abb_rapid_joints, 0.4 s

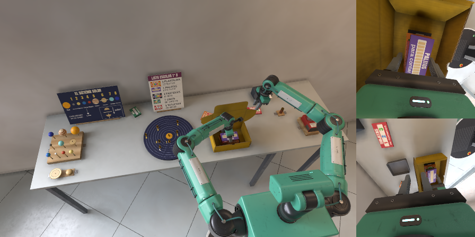R joints 100 28 -90 67 -77 91 -49, 733 -172 254, 0 17 -99, -100 2 0, 30. L joints 93 17 -107 79 103 -64 -33, 657 0 64, 0 -21 -98, -100 3 0, 72. Torso joints 638. Base. Camera -96 427 1414, 58 -6 -81, -16 -99 -4
T_ROB_R: MoveAbsJ [99.7,28.1,-89.5,66.5,-77.0,91.4,-49.3], vmax, fine, tool0;
T_ROB_R: g_MoveTo 29.6;
T_ROB_L: MoveAbsJ [93.2,16.7,-106.9,78.5,103.0,-64.3,-33.4], vmax, fine, tool0;
T_ROB_L: g_MoveTo 71.6;
Set_torso [638.3];
Set_base [0.0,0.0,0.0];

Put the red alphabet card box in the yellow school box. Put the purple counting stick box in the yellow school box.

T_ROB_R: MoveAbsJ [99.7,28.2,-89.4,66.7,-77.1,91.0,-49.2], vmax, fine, tool0;
T_ROB_L: MoveAbsJ [94.2,17.1,-106.2,79.6,103.2,-65.2,-32.8], vmax, fine, tool0;
T_ROB_L: g_MoveTo 71.7;
Set_base [0.1,0.1,0.0];
